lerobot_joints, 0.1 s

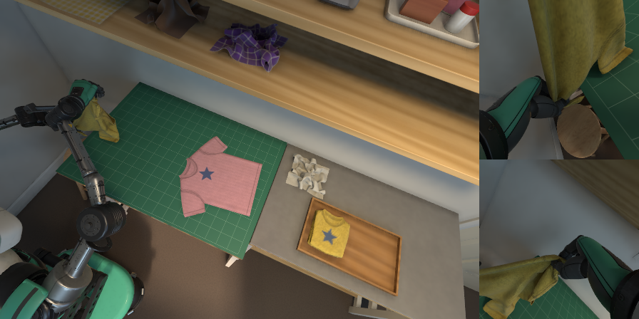R joints 144 16 -92 69 79 -52 40, 717 53 291, 44 20 -88, 80 35 48, 0, tips 25 49 121, 15 61 126, 5 50 121, -12 52 122, -27 55 109. L joints 121 56 -91 96 72 -68 44, 672 239 23, 0 -1 -100, -100 0 0, 0, tips 32 -52 120, 22 -55 127, 5 -36 119, -13 -47 121, -28 -49 109. Torso joints 80. Base. Camera 325 -624 1007, 48 9 -87, 39 -91 12
{"right_j1.pos": 144.0, "right_j2.pos": 16.5, "right_j3.pos": -92.0, "right_j4.pos": 69.1, "right_j5.pos": 78.8, "right_j6.pos": -52.2, "right_j7.pos": 40.4, "right_grip.pos": 0, "right_thumb_x.pos": 24.8, "right_thumb_y.pos": 48.8, "right_thumb_z.pos": 121.4, "right_index_x.pos": 15.5, "right_index_y.pos": 61.3, "right_index_z.pos": 125.8, "right_middle_x.pos": 4.7, "right_middle_y.pos": 50.4, "right_middle_z.pos": 121.4, "right_ring_x.pos": -12.5, "right_ring_y.pos": 52.3, "right_ring_z.pos": 121.7, "right_little_x.pos": -27.2, "right_little_y.pos": 54.6, "right_little_z.pos": 109.2, "left_j1.pos": 121.3, "left_j2.pos": 56.3, "left_j3.pos": -91.2, "left_j4.pos": 96.4, "left_j5.pos": 71.6, "left_j6.pos": -67.6, "left_j7.pos": 44.2, "left_grip.pos": 0, "left_thumb_x.pos": 32.3, "left_thumb_y.pos": -52.1, "left_thumb_z.pos": 120.2, "left_index_x.pos": 21.5, "left_index_y.pos": -55.1, "left_index_z.pos": 126.9, "left_middle_x.pos": 5.2, "left_middle_y.pos": -36.2, "left_middle_z.pos": 119.1, "left_ring_x.pos": -12.7, "left_ring_y.pos": -46.8, "left_ring_z.pos": 121.2, "left_little_x.pos": -27.7, "left_little_y.pos": -48.5, "left_little_z.pos": 109.3, "t1.pos": 79.7, "forward.pos": 0.0, "left.pos": 0.0, "turn_left.pos": 0.0}

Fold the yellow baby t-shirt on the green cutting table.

{"right_j1.pos": 143.8, "right_j2.pos": 15.2, "right_j3.pos": -91.9, "right_j4.pos": 68.4, "right_j5.pos": 78.4, "right_j6.pos": -52.1, "right_j7.pos": 41.1, "right_grip.pos": 0, "right_thumb_x.pos": 20.9, "right_thumb_y.pos": 77.3, "right_thumb_z.pos": 103.6, "right_index_x.pos": 19.3, "right_index_y.pos": 37.4, "right_index_z.pos": 115.6, "right_middle_x.pos": 4.5, "right_middle_y.pos": 48.8, "right_middle_z.pos": 120.5, "right_ring_x.pos": -12.5, "right_ring_y.pos": 52.2, "right_ring_z.pos": 121.7, "right_little_x.pos": -27.3, "right_little_y.pos": 55.0, "right_little_z.pos": 109.2, "left_j1.pos": 121.2, "left_j2.pos": 57.7, "left_j3.pos": -91.2, "left_j4.pos": 95.8, "left_j5.pos": 71.5, "left_j6.pos": -67.8, "left_j7.pos": 42.8, "left_grip.pos": 0, "left_thumb_x.pos": 21.2, "left_thumb_y.pos": -80.5, "left_thumb_z.pos": 102.6, "left_index_x.pos": 19.0, "left_index_y.pos": -27.9, "left_index_z.pos": 113.8, "left_middle_x.pos": 5.4, "left_middle_y.pos": -35.8, "left_middle_z.pos": 119.0, "left_ring_x.pos": -12.6, "left_ring_y.pos": -47.4, "left_ring_z.pos": 121.6, "left_little_x.pos": -27.7, "left_little_y.pos": -49.3, "left_little_z.pos": 109.3, "t1.pos": 80.0, "forward.pos": 0.1, "left.pos": 0.1, "turn_left.pos": 0.0}
